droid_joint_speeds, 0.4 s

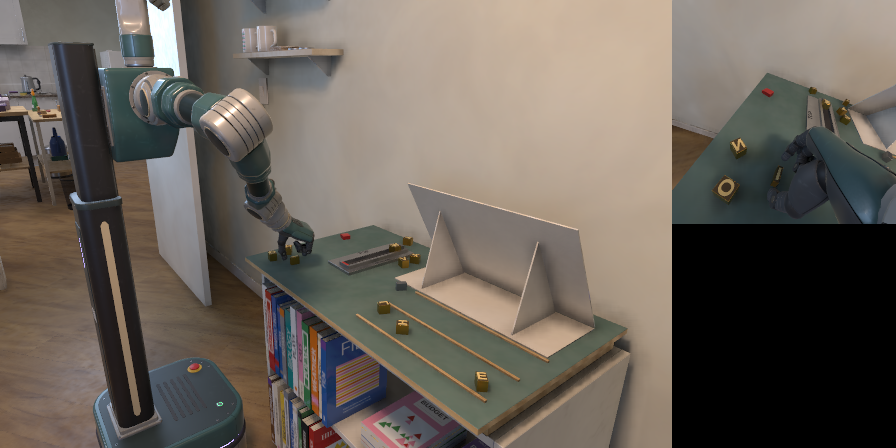R joints 3 89 -60 131 -12 -34 115, 328 -253 86, 5 30 -95, 99 -15 1, 27, tips 15 18 124, 15 76 125, 6 44 74, -10 40 66, -22 39 59. Torso joints 653. Base. Camera -264 -1264 569, 55 77 -32, 81 -59 -1

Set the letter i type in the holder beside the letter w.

[-0.01, -0.05, -0.01, -0.04, -0.02, 0.01, -0.02, 0.71, 0.000, 0.000, 0.000, 0.000, 0.000, 0.000, 0.000, 0.000, 0.000, 0.000, 0.000, 0.000, 0.000, 0.000, 0.000, 0.000, 0.000, 0.000, 0.000]
